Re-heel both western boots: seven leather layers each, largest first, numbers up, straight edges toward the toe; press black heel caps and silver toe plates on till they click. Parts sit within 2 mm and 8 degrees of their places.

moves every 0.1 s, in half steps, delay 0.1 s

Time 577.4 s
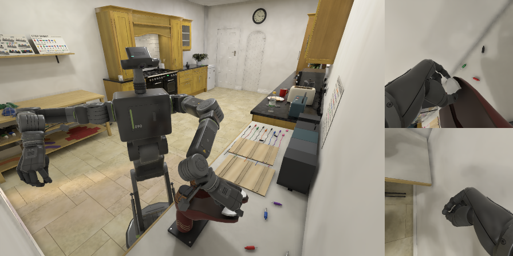C526 R363616379499600502536502407000t511546622i523548624m500554627r488551622l473553610e299582455 L533629357525590536416501555025t516480625i516425625m506455562r490458556l478458551e519567429

hold
L503500507
hold
L504498505
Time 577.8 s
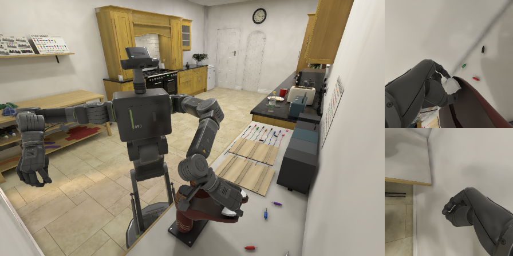C526 R362616379499600502536502407000t511546622i523548624m500554627r488551622l473553610e299582455 L533629358525590536416501555025t516480625i516425625m506455562r490458556l478458551e520567429

hold
hold
Ri499500500 L501498503
Rt502498501 L500500504502502501500
L498500503502502504500
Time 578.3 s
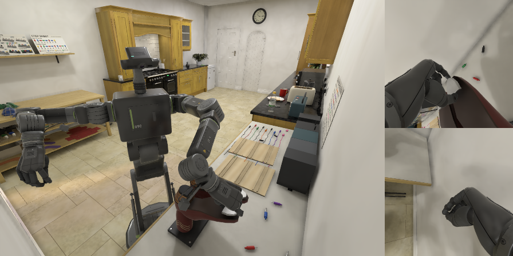C526 R362616379499600502536502407000t511546622i523548624m500554627r488551622l473553610e299582455 L533629358525590536416501555025t516480625i516425625m506455562r490458556l478458551e520567430

L498502503501502503500
Ri501500500 L499506502
L501506503
L502504501
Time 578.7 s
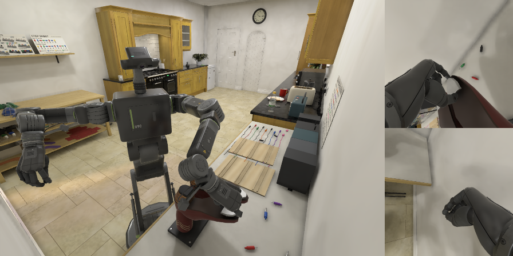C526 R363616379499600502536502407000t511546623i523548624m500554627r488551622l473553610e299582455 L532630358524590536417500556025t516480625i516425625m506455562r490458556l478458551e520567430

L502502501
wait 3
Ri499500500 L502500504
hold
Rt502499501 L501502503
hold
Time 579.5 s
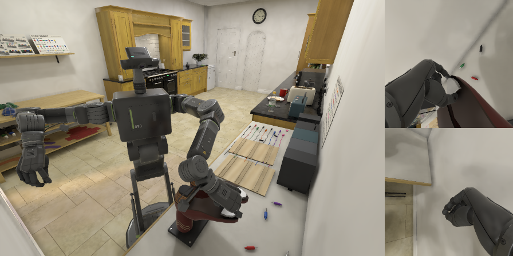C526 R362616379499600502536502407000t511545623i523548624m500554627r488551622l473553610e299582455 L532631358524590536417500556025t515480625i515425626m506455562r490458556l478458551e520568430

L501498503
hold
hold
L503498502
hold
hold
Ri501500500
hold
hold
hold
hold
hold
Ri499500500
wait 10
Rt501498500
hold
hold
Rt502499501 Lt502492499i500508499r500499500
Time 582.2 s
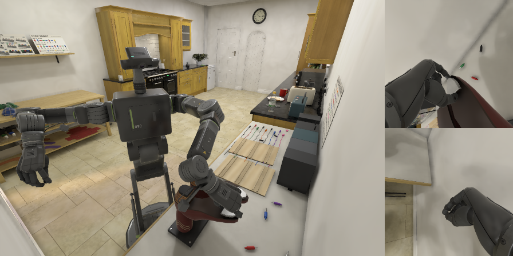C526 R362616379499600502536502407000t511545623i523548624m500554627r488551622l473553610e299582455 L532631358524590536417500556025t515480625i515425626m506455562r490458556l478458551e520568430

Lt501496499i500504499
Lt500501500i501500500r500501500
Li501499500r500501500
Lt499502500i500498500
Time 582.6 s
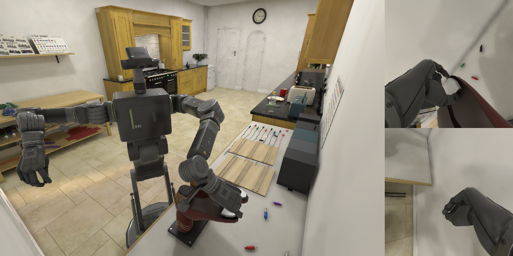C526 R363616379499600502536502407000t511545623i523548624m500554627r488551622l473553610e299582455 L532631358524590536417500556027t516481624i516424625m506455562r490458556l478458551e520568430

Lt500502500i500498500
Lt500503500i500497500
Lt500506500i500495500m500501505r500502502l500500502
Li500496500m500501506r500501506l501502505
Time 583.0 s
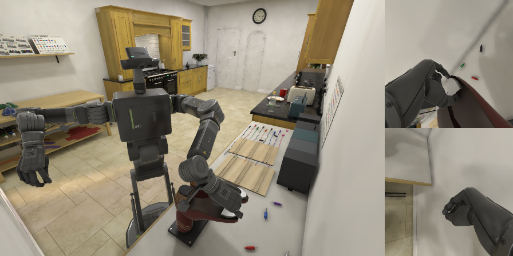C526 R362616379499600502536502407000t511545623i523548624m500554627r488551622l473553610e299582455 L532631358524590536417500556031t515484625i516421625m506455562r490458556l478458551e520568430

Lm500500506r500500505l501503505
Lt500501500m500500506r500500504l501502505
Lm500500506r500500502l500500503
Lm500501505r500500502l500500502
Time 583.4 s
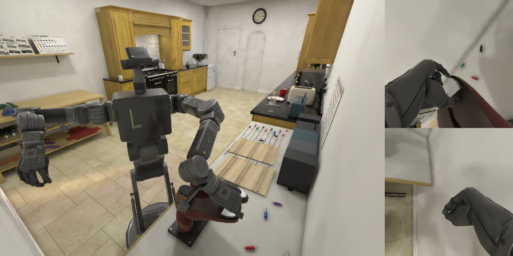C526 R362616379499600502536502407000t511545623i523548624m500554627r488551622l473553610e299582455 L532631358524590536417500556036t515488625i516418625m506456571r490459562l479461557e520568430

Lr500500502l500500502
Lr500500502
L501498503r500500502
L501496503i499500500
L501488503
L501474503r500501501
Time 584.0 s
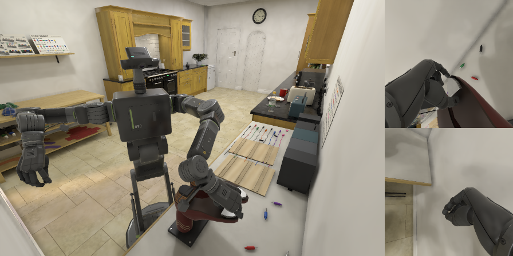C526 R363616379499600502536502407000t511545623i523548624m500554627r488551622l473553610e299582455 L532631358524590536417500556036t515488625i515418625m506457574r490459565l479461559e520567430

L502474504
L502486504
hold
hold
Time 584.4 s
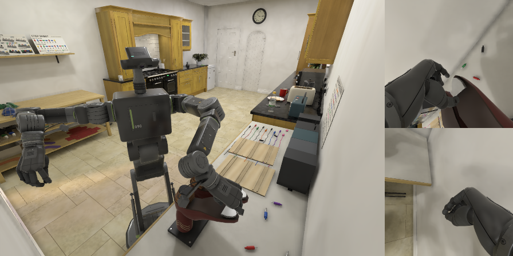C526 R362616379499600502536502407000t511545623i523548624m500554627r488551622l473553610e299582455 L532627358524590536417500556036t515488625i515418625m506457574r490460566l479461559e521566430

hold
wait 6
R525498490500496500500 L501498503496500502500t499497500i500503500
R552500474500492500500 L501498503491500506500t499495500i500505500
R581502459500486500500 L503496502490500508500t500495500i500505500
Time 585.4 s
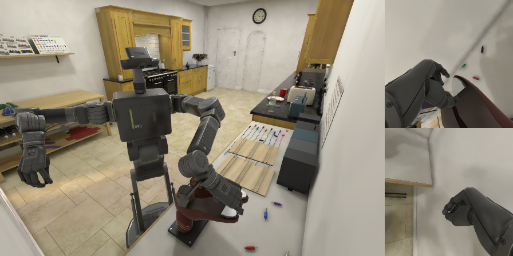C526 R366617378499600502538502408000t511545623i523548624m500554627r488551622l473553610e299581453 L532627358523591534417500556034t515487625i515419625m506457574r490460566l479461559e521566430

R599502452500484500500 L505498503490500508500t500496500i500505500
R609502448498482499500 L502498504490500508500t500496500i500505500
R609502451498482499500 L502498504490502508500t500496500i500505500
R613502456498480499500 L501496506489502507500t500496500i500505500
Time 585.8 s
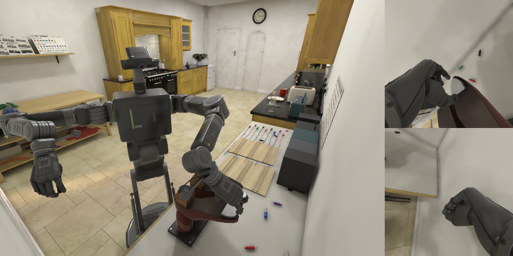C526 R386618367499600502549502413000t511545623i523548624m500554627r488551622l473553610e305579430 L532627358518594528417499556025t515482625i515426625m506457574r490460566l479461559e526564433

R613502463498480499500 L501496506489500507500t500496500i500506500
R616502469498480499500e576492406 L500498507490500508500t500495500i500506500
R619502476498480499500e583488413 L501498506490500508500t500495500i500506500
R621500484498480499500 L501498506490500508500t500495500i500506500
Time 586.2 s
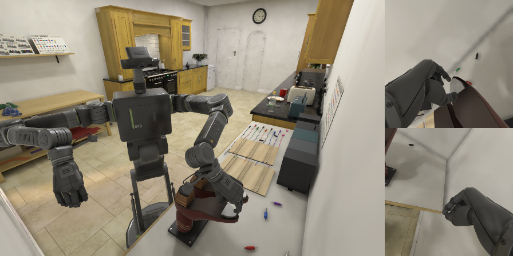C526 R410619359499600502561502421000t511545623i523548624m500554627r488551622l473553610e320578408 L532627358513597520418499557017t515477625i515432626m507457574r490460566l479461559e531563436

R622504494498480499500 L503498507489500507500t500495500i500506500
R622500506498478499500 L501494506489500507500t500495500i501506500
R620502516498478499500 L501496506490500508500t500495500i501506500
R619502528498480499500 L501498506490502508500t500495500i501506500
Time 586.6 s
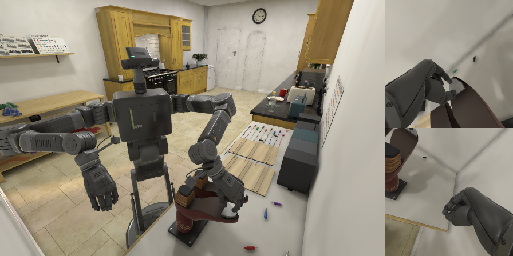C526 R436620358499600501573502431000t511545623i523548624m500554627r488551622l473553610e338577392 L532627358508599513418499557008t515471625i516439626m507457574r490460566l479461559e535563440

R614504537498480499500 L501498506489502507500t500494500i501506500
R612504544498480499500 L501498506489500507500t500494500i501506500
R610502551498480499500 L500498504490500508500t500494500i501506500
R607502556498482499500e596494483 L501504506491500506500t500494499i500504499e511498512
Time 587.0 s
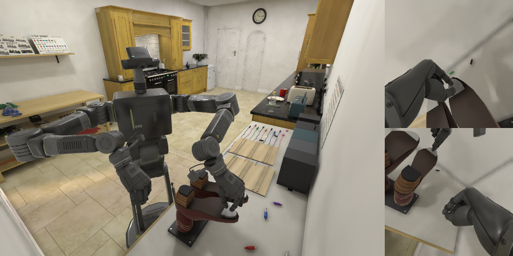C526 R460621365499600501582501443000t511545623i523548624m500554627r488551622l473553610e359578384 L532627359503600505418500558000t515464625i517446626m507457574r490460566l479461559e539563443

R606502560499482497500t502500501 L500510504492500505500t500494499
R600502563499482497500 L501506503495500504500t500496499i500503499
R592504560498484499500t502499501 Lt500495499m500500498r500499498l500500499
R574510551498486499500m500501501 Li500501500
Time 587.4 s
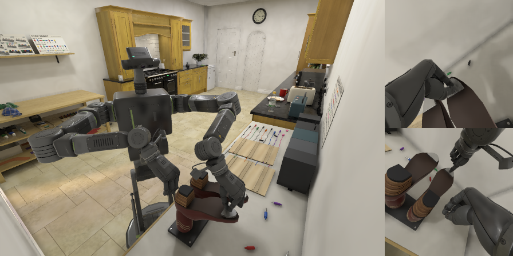C526 R482622377500600500589500454000t511545624i523548624m500554627r488551622l473553610e379577381 L532629359499600500418499558000t515462625i517451625m507457574r490460566l479461559e541563446

R555518540500490500500t502498501 Lm500500499
R530524524501494498500 Lt500494498i500502499
R512524510 Lt501494498i501505498m500500498r500500498l501500498
R501516503 Lm500500497
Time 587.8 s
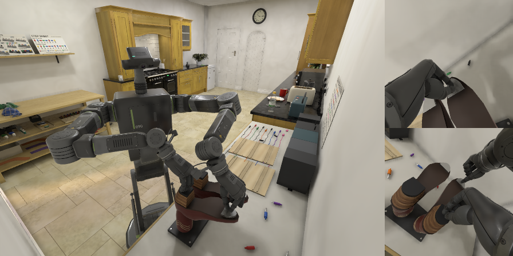C526 R493626384500600500592500460000t511545624i523548624m500555628r488551622l473553610e392579382 L533629359499600501418499558000t515460624i517449626m507457573r490459564l478461558e542563446

Lr500500497l500500498
Lm500500498l500499498
Li501505499
Lm500500499
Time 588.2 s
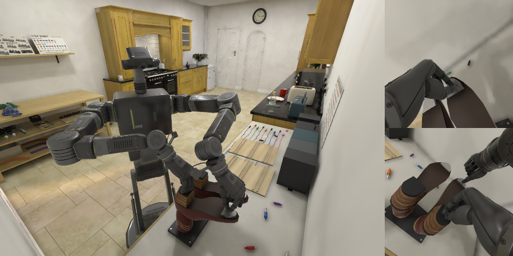C526 R493627384500600500592500460000t511544624i523548624m501554628r488551622l473553610e392580382 L532628359499600501418499558000t515460624i517449625m507457569r490459561l479460556e541563446

Ri499500500
L496498502
L494496501t500496498
Rt503499500 Li500504498
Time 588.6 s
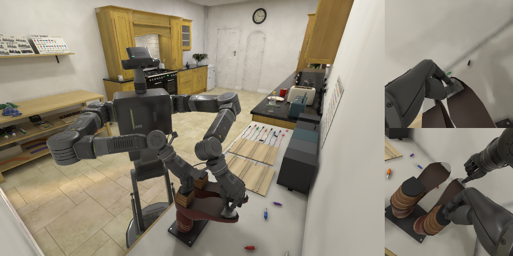C526 R493627384500600500592500460000t511544625i522549624m501554628r488551622l473553610e392580382 L532629359499600501418499558000t515460624i517449626m507457569r490459561l479460555e541563446

hold
Lm500499499
Rt502500501i500499500 Li501504499
Lt501496499i501504499
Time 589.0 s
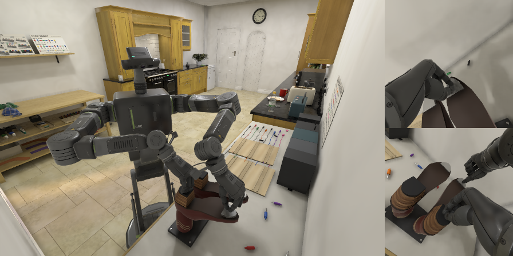C526 R493627384500600500592500460000t511544624i522549624m501554628r488551622l473553610e392580382 L532628359499600501418499558000t515460624i517448625m507456568r490459561l479460555e541563445

hold
R496504502t502499501i500501500
R496510502
R495516504
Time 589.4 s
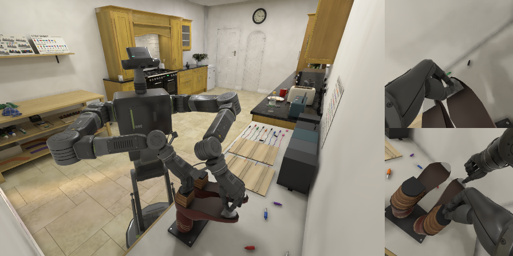C526 R493627384501600500592499460000t511544625i522549624m501554627r488551622l473553610e392580382 L532628359499600501418499558000t515460624i517449625m507456568r490459561l479460555e541563445

R495520504t502500500 Lt501497499i501503499
R495520504
Lt500497499
Rt502500500
Rm500501501
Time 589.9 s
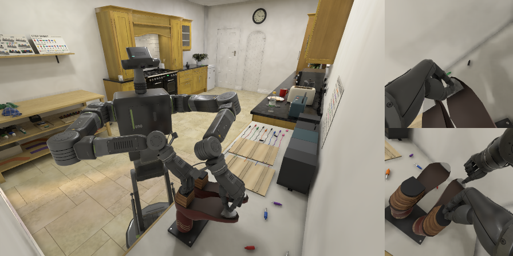C526 R494628384501600499592498460000t512544625i522550624m501553626r488551622l473553610e392581382 L532628359499600501418499558000t515460624i518449626m507456568r490459561l479460555e541563445

Rt503499500m501500501
R492520505i499500501 L497498501
R494522506t505519492i498490497m502494498 L497500501
R493524507 L499502502
R493526507t504513495i499493497m502495498 L499504502
Ri498494497 L499504502
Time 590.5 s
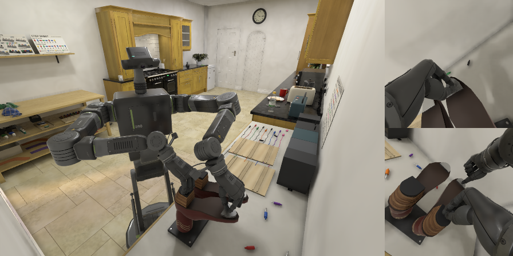C526 R494628384502600499592498460000t512547623i522549625m502552625r488551622l473553610e392581382 L532629358499600501418499558000t515460624i518449625m507456568r490459561l479460555e541564445

Rt504512495i498493497m502495499 L498508503
R493526507t505516493i498490496m501493498 L499510502
R493528507t505518491i498489495m501492497 L499512502t501488495i501512495
Rt505516493i498491496m501493498 L499514502t503477490i504522489m500500499r500499499l500500499
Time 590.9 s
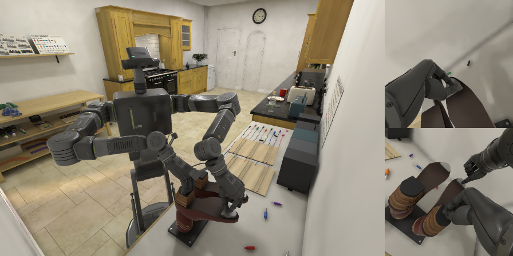C526 R494628384502600499592498460000t512547623i522549625m503552625r488551622l473553610e392581382 L532629358500600500418500558000t515460624i518449625m507456568r490459561l479460555e541564445

Rt505515493 L498516503t504472487i505527486m500500498r500499498l500500498
Rt505518491i498490495m502493497 L498518506m500500497r500500497
L498520506m500500497r499499497l500499498
Rt506521490i498488495m501492497 L500522504t505474488m500500497l500499498
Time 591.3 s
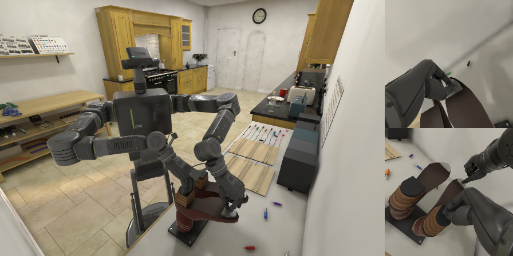C526 R494628384502600499592498460000t512548623i521548625m503552625r488551622l473553610e392581382 L532629358500600499418500558000t513458623i517450625m507456566r490459559l478459553e541564445

Rt506523489i499487494m501491497 L500524504m500499498r500499498
L500526504t505473488i505527486r500499498
Rt508520490i501489495m502492497 L500530504l500500499
Rt508522489m502491497
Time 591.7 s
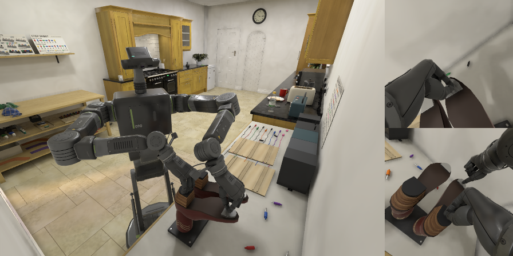C526 R494628384502600499592498460000t509547623i517547624m503552625r488551622l473553610e392581382 L532629358500600499418501558000t512458623i517451625m507455563r490458557l478458552e541565445

R494528501t509524488i502488495 L502500497500500500500t505479491i504522489
Lt504482493i503520491r500500501l501500501
Lt506479491i504522489m500501501
Lt506479491i504521490
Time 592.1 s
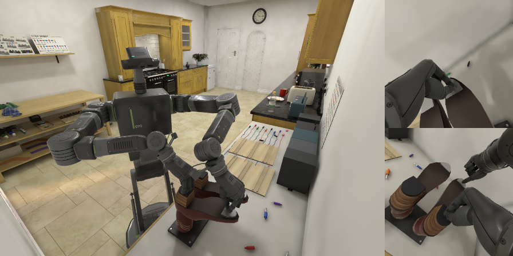C526 R494628384502600499592498460000t510546623i518546624m504553625r488551622l473553610e392581382 L532629358500600499418501558000t512458624i517451625m507455563r490457556l478458551e541565445

Lt505484494i502515493m500501502r500500501
Lt506480492i504520491
Lt506477489i505523488
Lt506476489i504524487m500499498r500499498l500500499
L500494500t505487496i502513495m500499499r500500499l500501500
R493522503 L501482503t508474488i505526486l500501500
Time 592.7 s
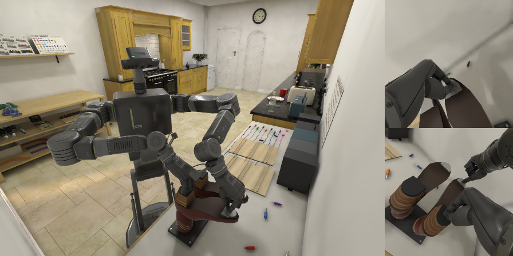C526 R493628384502600499592498460000t510546623i518546624m504553625r488551622l473553610e392581382 L532629358500600499418500558000t510457623i517452625m507455564r490457557l478458552e541565445

R493506503 L500468500l501500500
R495482504 L500460500t505492498i501507497r500500501
R495472504t508522490i501490495m500490496 L499464502t506502501i499497501m500501504r500501503l501501503
Rt507516493i501493497m500491496 Lm500501506r500502506l500502505
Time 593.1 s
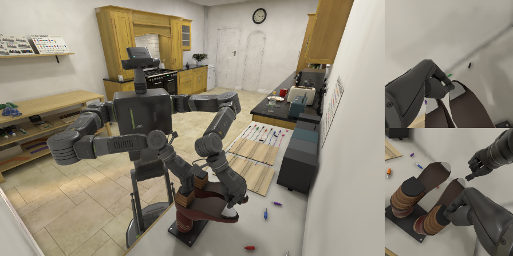C526 R493626384500600500592500460000t510547622i518547624m505554627r488551622l473553610e392580382 L533623357500600499418500558000t508453622i518457623m507455564r490457557l479459552e541562446

R495490504t507515494i501493497 L495492504t510476489i504521488m500501503r500501503l500501503
Lt508493499i501506498m500500499r500500499l500499499
Lt507504502i499493502m500500499r500500499l500499499
Lt507507503m500501503r500501502l500500502
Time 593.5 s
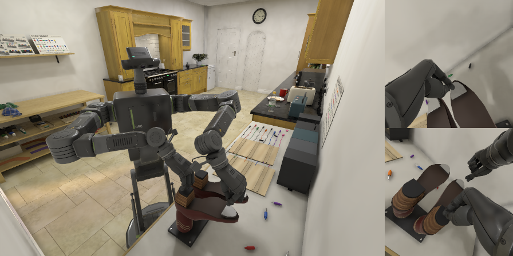C526 R493624385500600500592500460000t511547623i520547624m504553626r488551622l473553610e392579382 L532622358500600499418500558000t508452622i518458623m507456568r490459560l479460554e542561446

Rt505512495i500494497m501493496 Lt507506502i500492503m500501505r500501504l500501504
R494498501t504505498i501498499m500495498 Lt506504502m500500505r500500504
Rt503500500i501501501m500497499 Lr500500503l501501503
Rt502498500i501502501 Lt505504501m500500502
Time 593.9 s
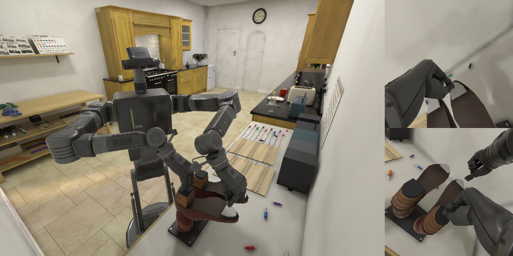C526 R493624384500600500592500460000t512547623i522548624m504553626r488551622l473553610e392579382 L532622358500600499418500558000t508455622i519455624m507457572r490459564l478461558e541561446

Rm500498499 Li500493502r500500502
hold
Lt505503501i501495502
Lt504502501i501495502r500500499l500500499
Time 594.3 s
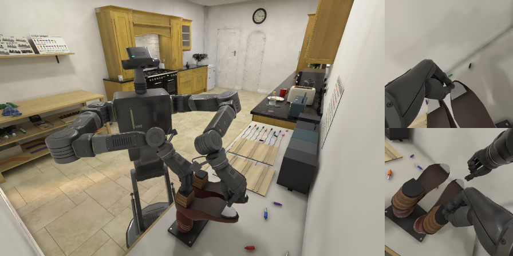C526 R493624385500600500592500460000t512545623i523549625m503552626r488551622l473553610e392579382 L532622358500600499418500558000t509455622i519456623m507457574r490460566l479461559e541561446

R497496501t501499500i500502501m500499500r500501500l499501500 L496494502t504503501i502494502m500500499
R496482502t501484503i502515503m499514503r498515504l496514502 L498482503t503518504i500481505
R492468505t500458503i502540503m498533504r499535504l496531501 L496468507t501543504i499456505m500499500r500500501l500500501
R484462511t501445500i501548500m500547501r499547501l500545494 L494462517t501552501i501443500m500500501e502480508
R476464516t501457497i501543497m501541497r501536498l502533493 L490464527t502542496i498455495e506476516
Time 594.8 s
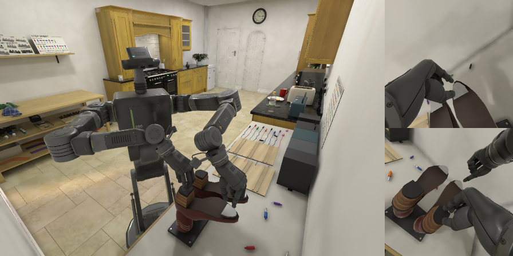C526 R492620385500600500592500460038t512520627i524570629m502574630r486574626l468574612e391577381 L532618358500600499418500558024t510481627i520427629m507456573r491460565l479461559e542560447

R470470521t502477496i498527494r502519497 L488468535t503523496i498476495e511478521
R465476525m501510497r501511497l502509496 L485476538t503509498i497490497
R462480526 L484478540
R463480524i499501500r500504498l501504498 L486478541t501500500i498499499
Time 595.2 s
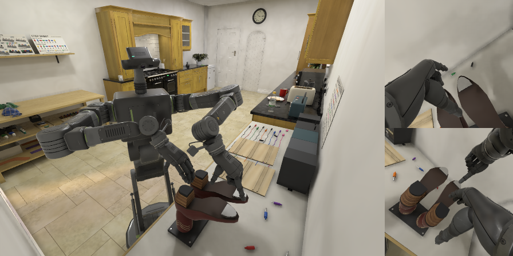C526 R486615389500600500592500460096t514487623i523606624m503607626r488604623l471602604e387574381 L530612365500600498418501558073t513513622i517394624m507457574r490460566l479461560e544556451

R465480525t501501500i499500500m501500499 L485480543i499500500
R464478527 L485480543
R462480526 L483480541t501500500
R462480526 L483480541t501499500i499499499e509484523
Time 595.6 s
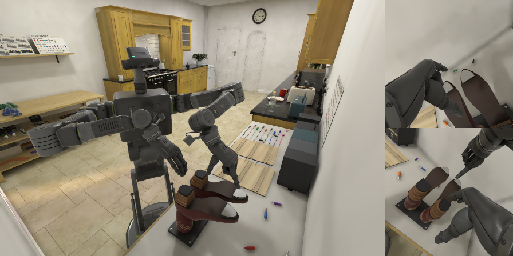C526 R479611394500600500592500460096t515488623i521603625m504607625r488607621l472604602e381571381 L527608374500600498418501558072t514513623i516395624m507457574r490460566l479461560e547553457

R463480524 L486478541i499500500e508482524
R463480524i500504499 L485478543
R462480526 L485480543
R464480527 L486480541
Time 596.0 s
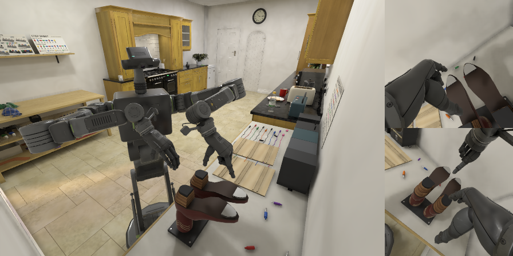C526 R471607399500600500592500460096t515488623i521604625m504607625r488607621l472604602e375569382 L524604383500600498418501558071t515512623i515395624m507457574r490460566l479461560e549550462

R464480527 L486480541
R466480524 L486482541
R470482521 L486482534
R475488517 L490486527
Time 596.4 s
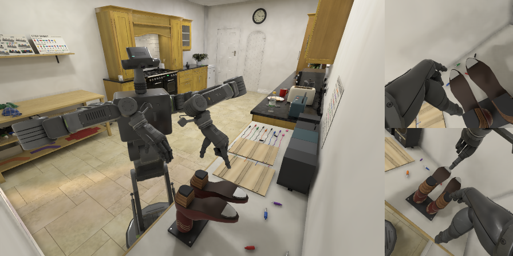C526 R464603404500600500592500460096t515488623i521606624m504607625r488607621l472604602e370566383 L521601391500600498418501558071t515512623i515395624m507457574r490460566l479461560e551548467

L493492515
R495496504
hold
R499498502
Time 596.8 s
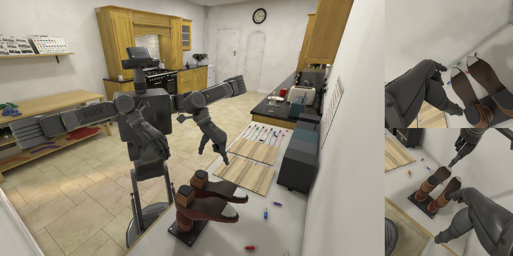C526 R462602406500600500592500460096t515488623i521606624m504607625r488607621l472604602e367566383 L520600393500600499418501558071t515512623i515395624m507457574r490460566l479461560e552548469

hold
hold
hold
R498498503 L498496503
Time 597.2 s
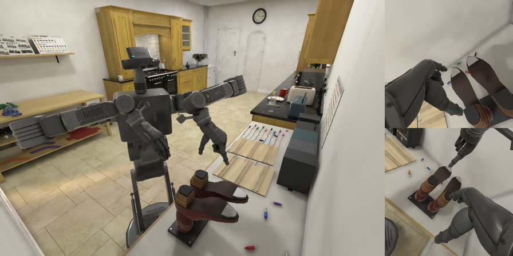C526 R462602406500600500592500460096t515488623i521606624m504607625r488607621l472604602e367565383 L521600393500600499418500558071t515512623i515395624m507457574r490460566l479461560e552548469

hold
hold
hold
hold
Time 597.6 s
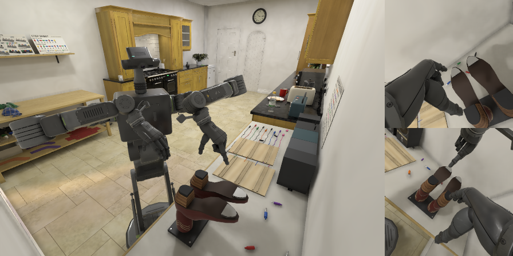C526 R462602406500600500592500460096t515488623i521606624m504607625r488607621l472604602e368565383 L520599393500600499418500558071t515512623i515395624m507457574r490460566l479461560e552548469

hold
hold
hold
hold
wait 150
done
